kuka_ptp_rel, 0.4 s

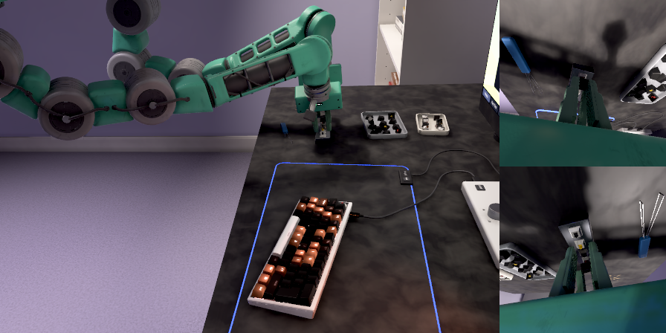R joints -41 45 30 25 163 104 83, 498 282 17, 0 36 -93, -96 -26 -10, 22. L joints 17 -15 76 55 139 145 37, 491 316 34, 15 -23 -96, 96 26 8, 14. Torso joints 171. Base. Camera 806 -839 561, -37 79 -49, 92 39 -7

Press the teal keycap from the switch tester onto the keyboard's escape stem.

R: GRIP(23.2)
L: PTP_REL {A1 0.00, A2 0.01, A3 -0.18, A4 0.09, A5 0.12, A6 -0.17, A7 0.11}
L: GRIP(0.0)
